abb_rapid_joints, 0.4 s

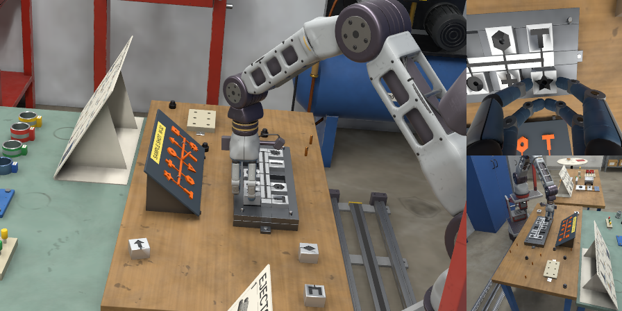R joints -6 43 90 -2 52 -132, 886 60 62, -8 -3 -100, -76 65 4, 34, tips 18 -24 146, 18 26 146, -18 6 141, -18 -6 141. Torso joints 396. Base. Camera -302 1106 967, 68 -57 -46, -61 -79 8
MoveAbsJ [-6.3,43.1,89.6,-1.7,52.0,-132.0], vmax, fine, tool0;
g_MoveTo 33.9;
Set_thumb [17.9,-24.4,146.2];
Set_index [18.4,25.6,146.3];
Set_middle [-18.4,6.0,140.9];
Set_ring [-18.4,-6.0,140.9];
Set_torso [395.7];
Set_base [0.0,0.0,0.0];

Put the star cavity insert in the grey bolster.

MoveAbsJ [-6.0,43.4,89.8,-1.5,51.4,-132.3], vmax, fine, tool0;
g_MoveTo 19.4;
Set_thumb [18.0,-5.3,139.2];
Set_index [19.4,-2.3,135.3];
Set_middle [-18.4,-0.5,138.0];
Set_ring [-18.4,0.6,138.0];
